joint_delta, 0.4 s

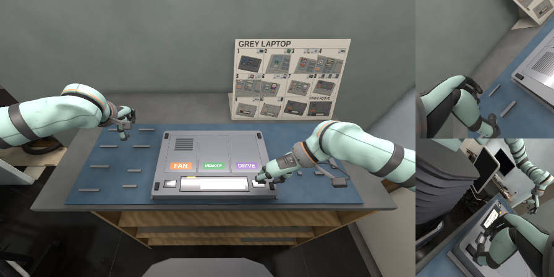R joints 39 70 -40 123 119 -71 -25, 360 -171 63, 0 6 -100, -6 100 6, 9, tips 14 24 91, 15 55 92, 6 36 62. L joints 64 73 -57 118 75 -81 87, 514 241 115, 0 0 -100, -100 3 0, 31, tips 13 -9 92, 13 -70 92, 5 -36 62. Torso joints 244. Base. Head 0 43. Camera 140 0 525, 64 0 -77, 0 -100 0

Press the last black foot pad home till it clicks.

R466469572506510430542521t498484502i498516502m500500500 L511511505507520492499508t500505505i500494507m500500500 B500500500
